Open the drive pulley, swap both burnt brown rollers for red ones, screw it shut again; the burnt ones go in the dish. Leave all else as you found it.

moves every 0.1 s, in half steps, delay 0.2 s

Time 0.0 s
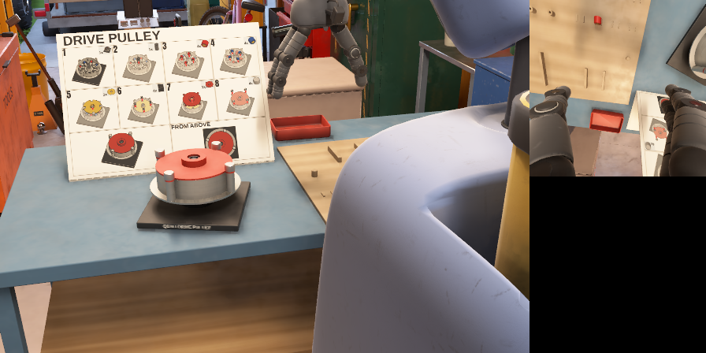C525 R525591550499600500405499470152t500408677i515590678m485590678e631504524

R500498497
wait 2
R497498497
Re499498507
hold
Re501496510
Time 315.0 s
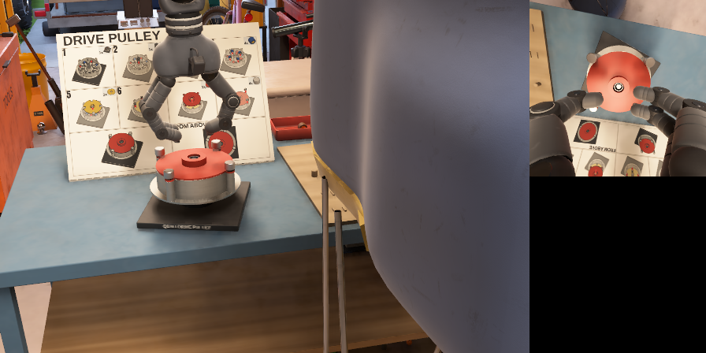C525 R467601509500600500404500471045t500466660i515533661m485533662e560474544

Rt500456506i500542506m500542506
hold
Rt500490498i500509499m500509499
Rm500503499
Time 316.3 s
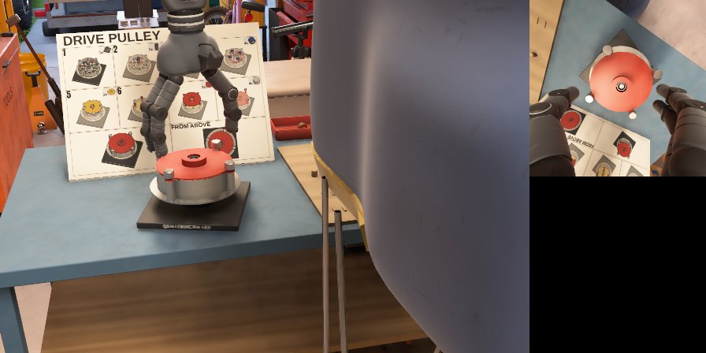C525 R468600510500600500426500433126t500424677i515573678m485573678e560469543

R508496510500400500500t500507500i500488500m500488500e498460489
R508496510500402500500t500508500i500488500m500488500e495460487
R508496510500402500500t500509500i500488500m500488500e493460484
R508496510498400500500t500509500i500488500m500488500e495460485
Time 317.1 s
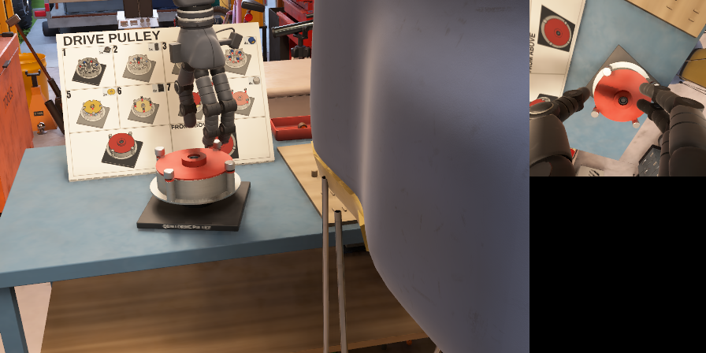C525 R472600515500600500559500420078t500443677i515544678m485543678e557450537

R510498510500400500500t500512500i500488500m500488500e490464480
R510498510500402500500t500512500i500487500m500488500e486466477
R510498512498400500500t500513500i500487500m500488500e485466474
R510496512498398500500t500513500i500488500m500488500e483466472
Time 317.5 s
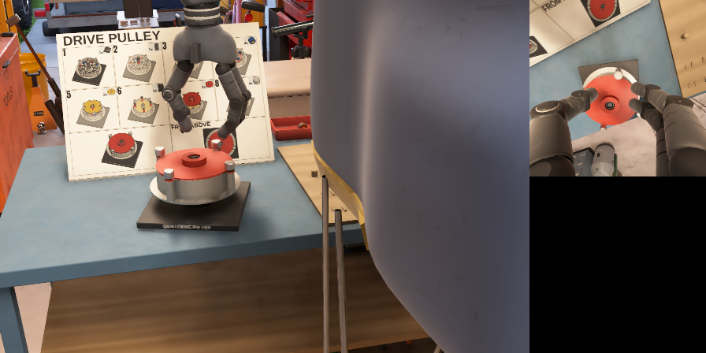C525 R474600518500600500598500480050t500456677i515529678m485529678e555441532

R510496512500396500500t500513500i500494500m500495500e481466472
R508498512500396500500t500513500i500495500m500495500e479468471
R508498512500396500500t500513500e476472469
R509500514500396500500t500504498i500495498m500495498e476472467
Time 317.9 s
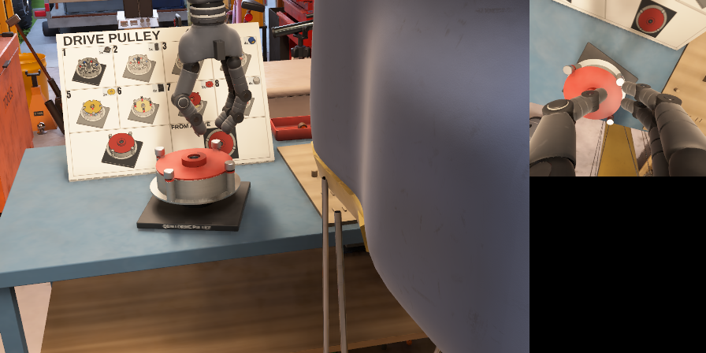C525 R476600521500600500585500553021t500472677i515515679m485516678e551433526

R510498512498396500500t500503500i500499500m500499500e481478474
R510500512498404500500t500506498i500496499m500496499e497496495
R508502510500414500500t500514495i500491497m500491497e500502502
R507504507500436500500t500501500i500500499m500499500e504510509
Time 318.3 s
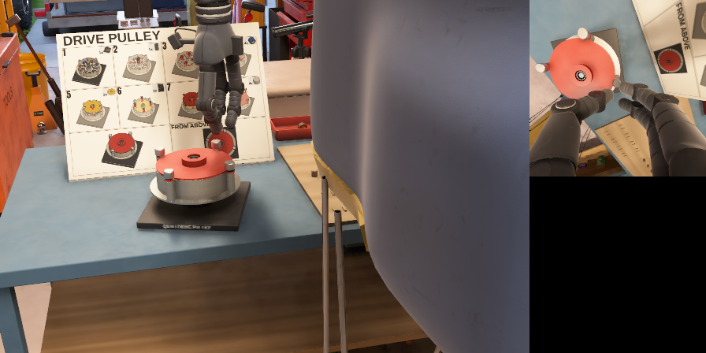C525 R478600524500600500524500597007t500482676i515511678m485512677e546426518

R502502502500460500500t500497502i500504501m500504501e513516519
R500500500500480500500i500506502
R500498498
hold
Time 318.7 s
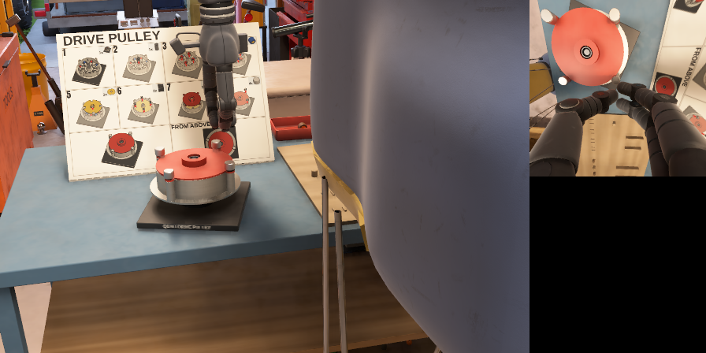C525 R479601526500600500476500597000t500488675i515509677m485509677e548427520

hold
hold
R493508494500490500500e505524517
R487516491500480500500e506542530
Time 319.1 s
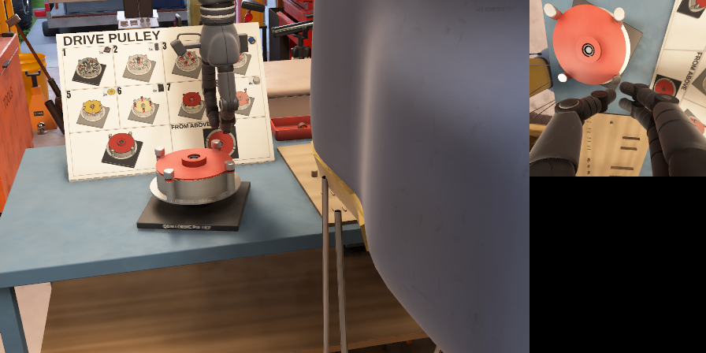C525 R480601526500600500473500596004t500486676i515512678m485513678e548427520

R487526493500480500500e507552534
R491526494500486500500e506552532
R495518493e504536521
Re500516508
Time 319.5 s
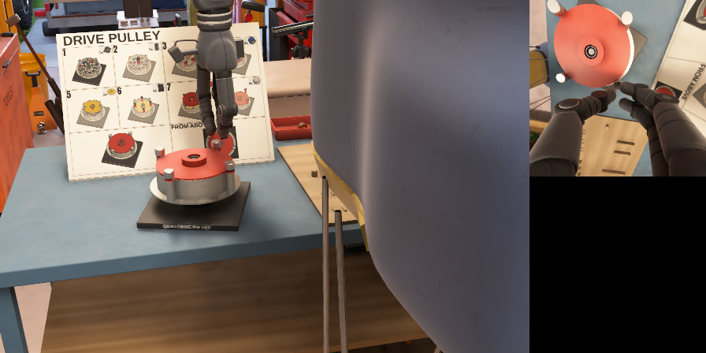C525 R478604525500600500463500593004t500486676i515512678m485513678e549433525

hold
hold
R500500498m500497500
R500502498500504500500m500496500
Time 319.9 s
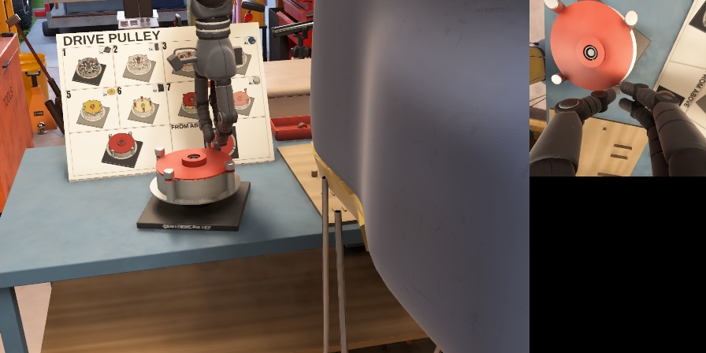C525 R477607525500600500461500592004t500486676i515513678m485513678e550437527

R500500498500518500500m500496500
R501500496500536500500m500499500
R500500492500564500500t500505498i500496499m500498499
R500500490502588498500
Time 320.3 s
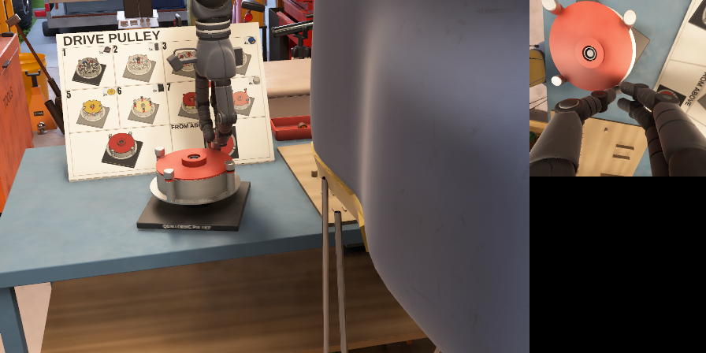C525 R477607524500600500463500593003t500486676i515513678m485510678e551438528

R500500490502602498500
R498500489502606500500
R498500489500604500500e521546529
R496500491500604500500
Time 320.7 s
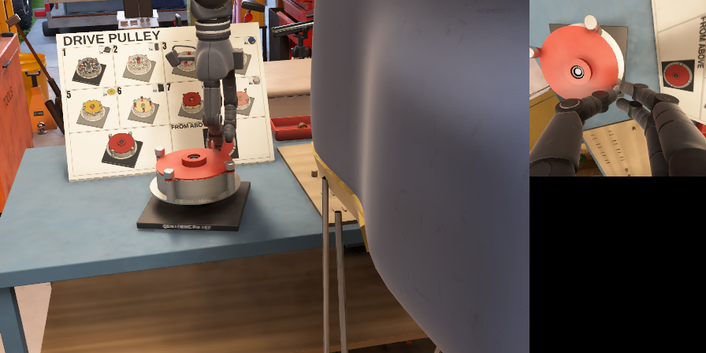C525 R477607523500600500523500597000t500488676i515512678m485508677e556445534

R494500491500604500500
R494502491500606498500
R491502492500604498500e509548518
R491502494502604498500t500501500
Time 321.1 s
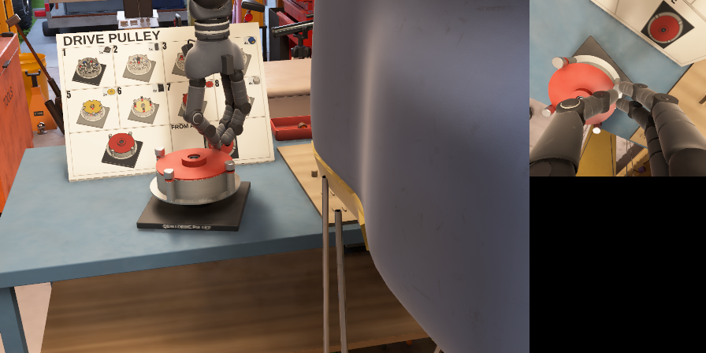C525 R477607522499600500584501554000t500490675i515511678m485508677e561454540

R491502494502604500500
R491502496500606500500t500502500i500498499m500499499
R492502498500606500500i500497499m500498499e509550514
R492502498500604500500t500503499i500496499m500498499
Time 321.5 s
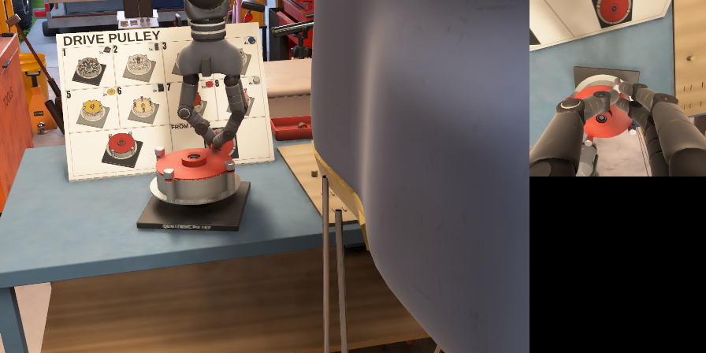C525 R475606522500600500598500481000t500491675i515510677m485508677e565463544

R492502500502604500500m500498499
R494502501500604498500t500504498i500495498m500497499
R493502503500604498500t500505498e508546510
R495504503500604500500t500506497m500497499
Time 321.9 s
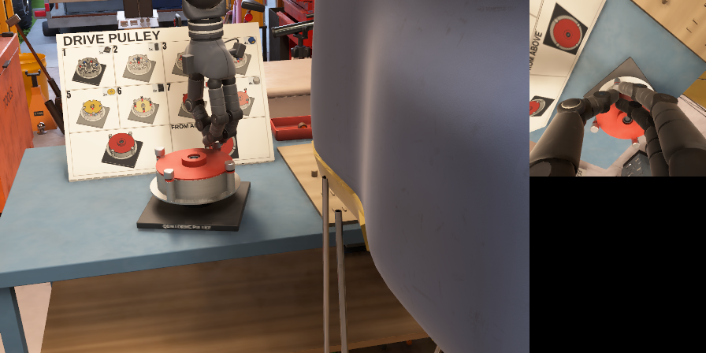C525 R474606523500600500558500418000t500491675i515510677m485506676e568472547

R497502504502604500500t500507497i500494497m500497499
R499502504502606500500i500493497m500497499e514542509
R500502502500606500500t500508497m500496499
R502502502500604500500t500508496i500492497m500496498
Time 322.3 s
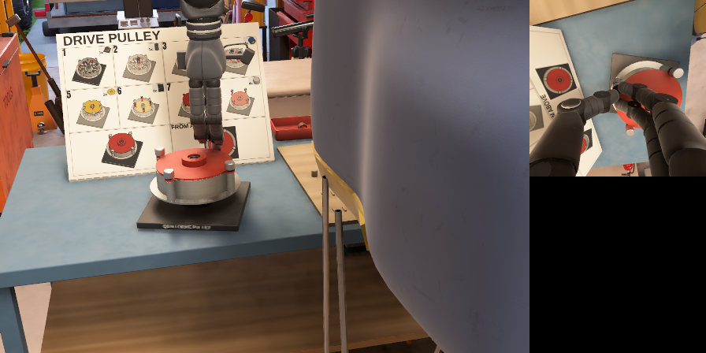C525 R473606524500600500486500401000t500491675i515510677m485505676e570481549

R504502501500604498500t500509496i500492497e511540508
R504502501502602498500
R504502499502602500500
R505502497502600500500
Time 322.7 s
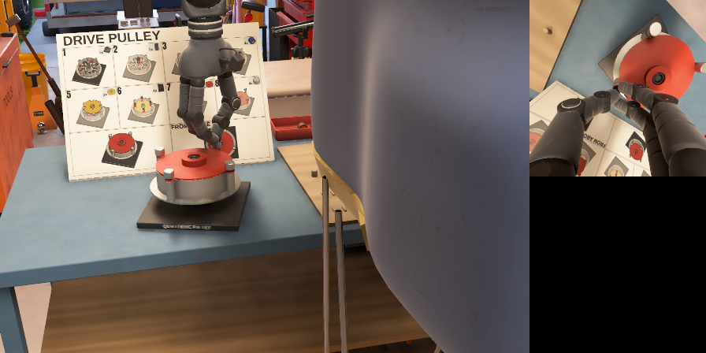C525 R474606526500600500421500438000t500491675i515510677m485504675e573489550

R505504497500600500500e507534504
R505504495500600500500
R506502493500596500500
R506502493500590498500e504524501
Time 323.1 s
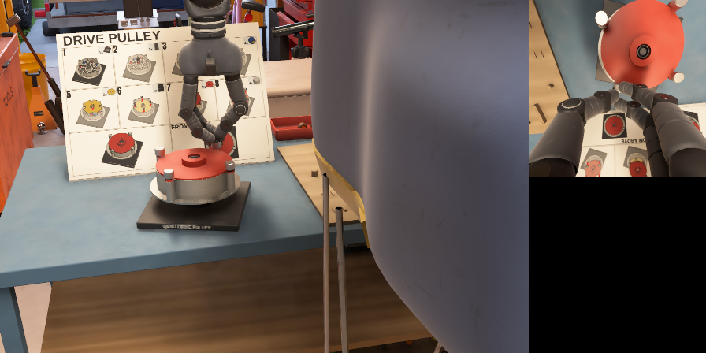C525 R475606526500600500400500507000t500491675i515510677m485504675e576496551

R504502493500570498500e500502498
R501502494500536500500e500498500
R499504496
hold
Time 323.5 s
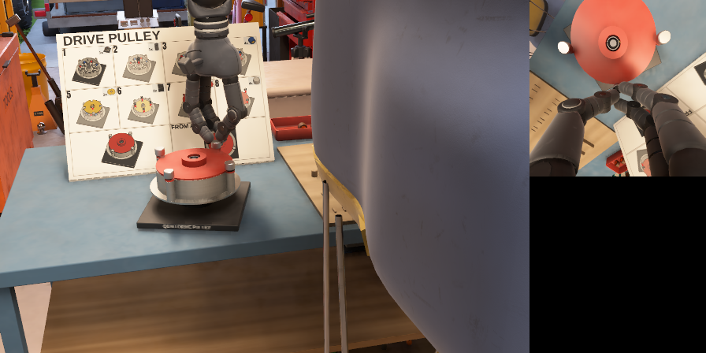C525 R477606526500600500423500564000t500492675i515511678m485504675e577499552

hold
R497502495500498498500t500507497i500492497m500497499e494490499
R497500495500492498500t500502499i500496498m500502500e491472496
R496500497500474500500t500496501i500501500m500507502e492468498
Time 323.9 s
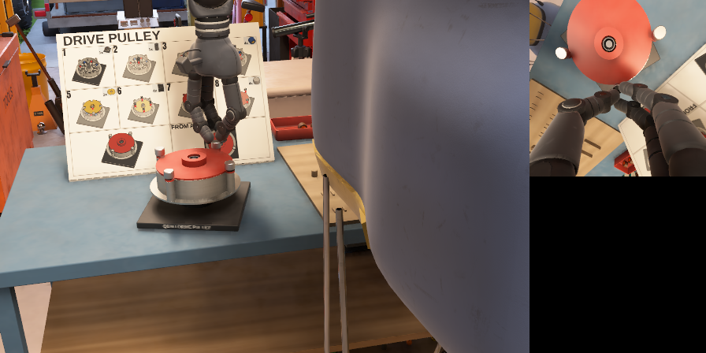C525 R477606526499600500426500568000t500492675i515511677m485504675e578499552

R494500499500452500500t500494502i500502500m500508502e492480498
R494500499500428500500t500493502i500503501m500506502
R494498499500410500500t500493503i500502501
R492498498500402500500
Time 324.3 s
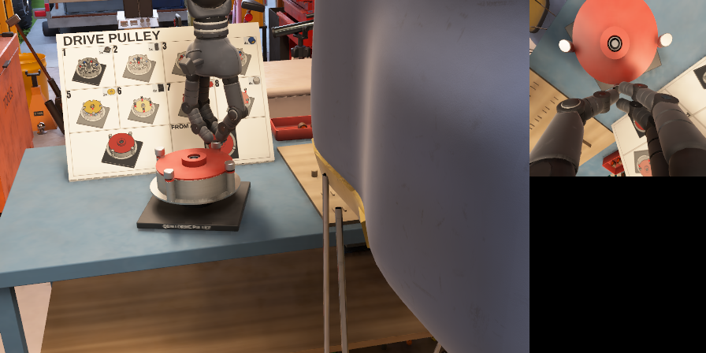C525 R476606526500600500415500553000t500490675i515511677m485510677e576493551

R493496496500398500500t500497501e487470495
R491496494500398500500e483460493
R491496494500398500500e485460493
R493498493498398500500t500502500e487468493
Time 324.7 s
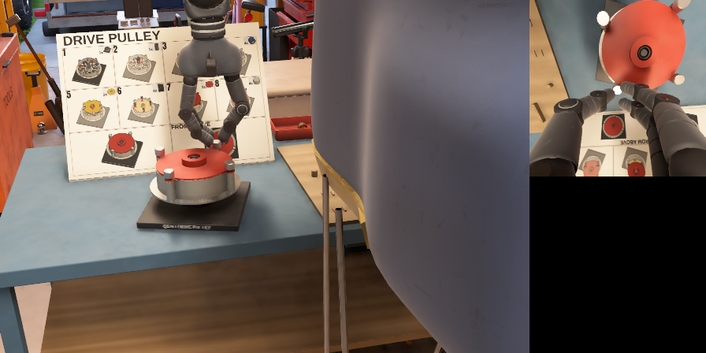C525 R475607526500600500401500486007t500484677i515513678m485512678e574488550

R495496493498398500500e487468493
R496498491498398500500t500502499
R496498491500398500500e482462488
R498498489500398500500t500501499e486460489
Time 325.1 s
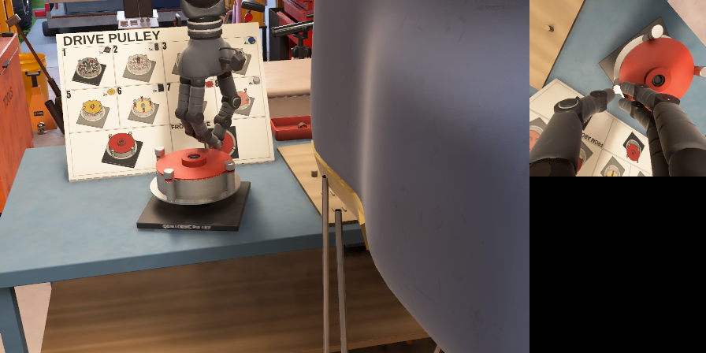C525 R474606525500600500437500422006t500484677i515513678m485512678e570479549

R500496490500398500500t500501500e486464489
R500498490498398500500e488462489
R502498490498398500500e484462487
R502498492500398500500e485458485
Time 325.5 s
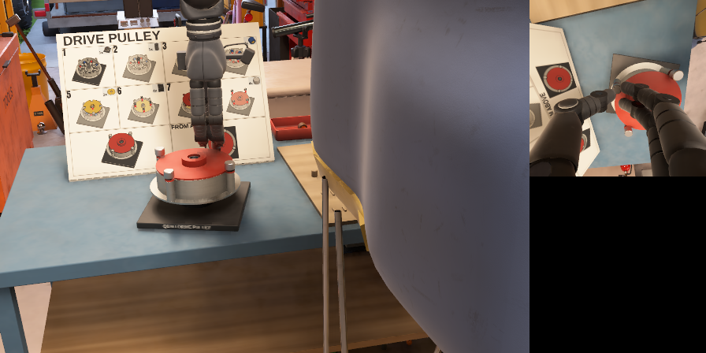C525 R474606523500600500508500400005t500485676i515513678m485512678e566471546

R504498493500398502500e487462485
R505498495498398500500e487462485
R507496495498398500500
R505496497498398500500
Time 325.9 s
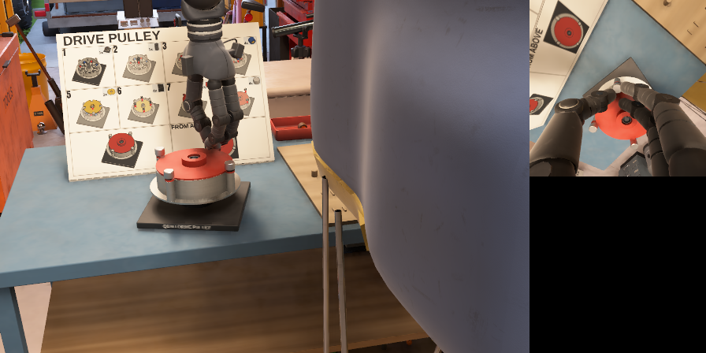C525 R474607522500600500574500433005t500486677i515513678m485512678e563462543

R507498497500398500500e482460478
R506498499500398500500
R506498499498398500500e480460476
R504496501498398500500
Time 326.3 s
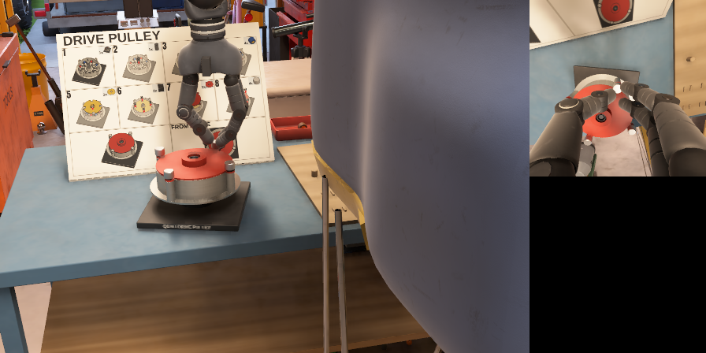C525 R476607522500600500600500502005t500486677i515513678m485512678e559453538

R504496503500398502500
R503498505500400500500e477464473
R503500505498398500500
R499498504498394500500
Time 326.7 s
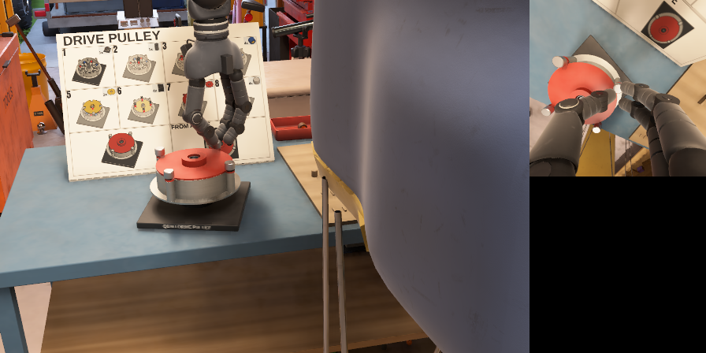C525 R477606522500600500572500570004t500486677i515513678m485512678e555443533

R499498504500394500500e465468462
R499498506500394500500
R497500504500406500500
R498500502500446500500
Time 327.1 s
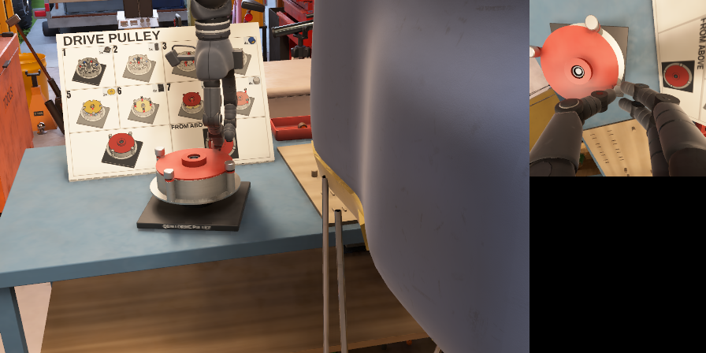C525 R477607524500600500503500600005t500486677i515513678m485512678e548435525

R500500500500482500500
Ri500499500
hold
R500498498500502500500m500496500
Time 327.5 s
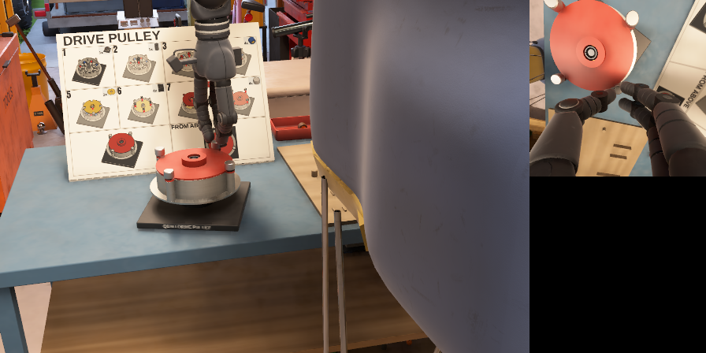C525 R477607524500600500460500591005t500486677i515513678m485512678e544432520

R500498498500504500500
R501498496500508500500m500495500e513516517
R501498496500520500500t500504499i500497499m500499499
R501500496500540500500t500505498i500496498m500499499
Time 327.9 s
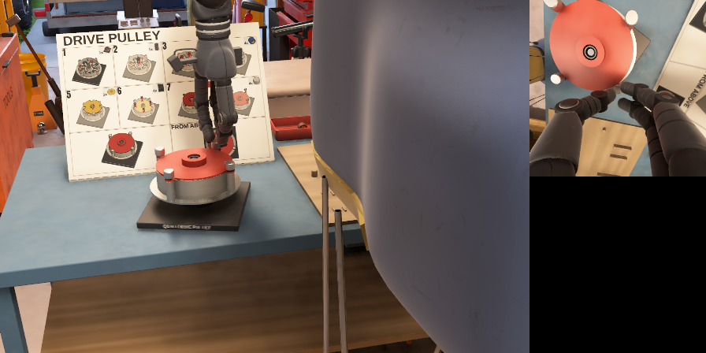C525 R477607525500600500461500592003t500486677i515513678m485510678e544432520

R500500492500570500500t500505498i500495498m500499499
R500500490502592500500
R500500490502602500500t500503499
R500500490500604498500e525544536
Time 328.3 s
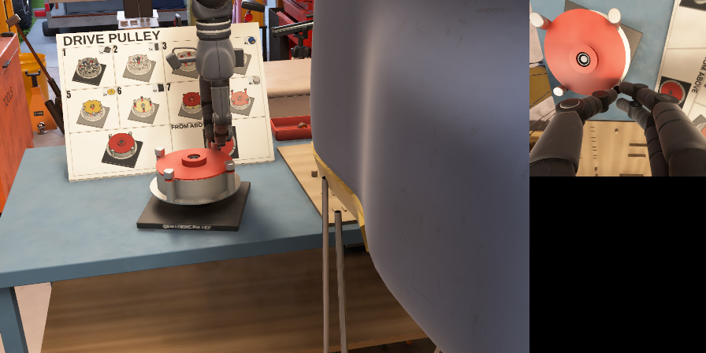C525 R477607524500600499490500599000t500489676i515511677m485508677e549436526

R496500489500604498500t500502499m500499499e524544533
R496502489500604500500t500503499i500496499m500498499e520546531
R494502491502604500500t500503499
R494502491502604498500t500504499i500495499m500498500
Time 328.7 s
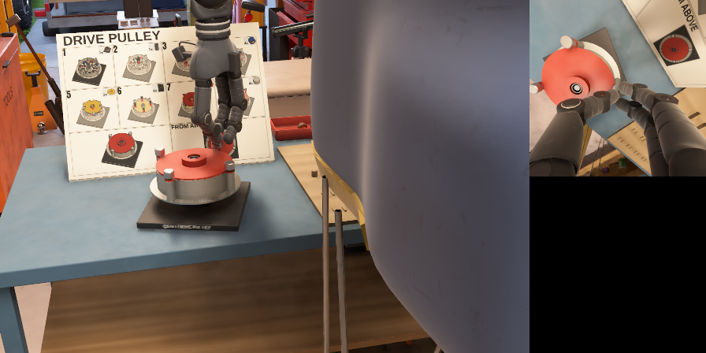C525 R477607523500600500561500580000t500491675i515510677m485507677e555444533

R493502493500604498500i500494498m500498499
R493502494500604500500t500505498m500497499e518552524
R493502494500604500500t500506497i500493497e516550522
R493502496500604500500t500507497m500497499e516552522
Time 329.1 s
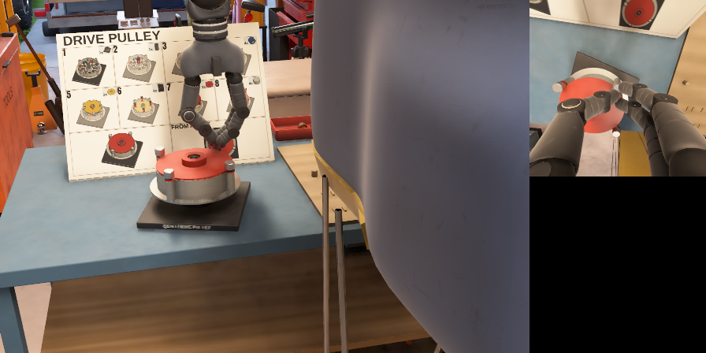C525 R476606522500600500599500516000t500491675i515510678m485506676e560453539

R492502498500604500500i500492497m500496499e513552519
R492502500500604498500t500508496m500496498
R494502501500604498500t500509496i500491496m500496498
R494502501500604500500
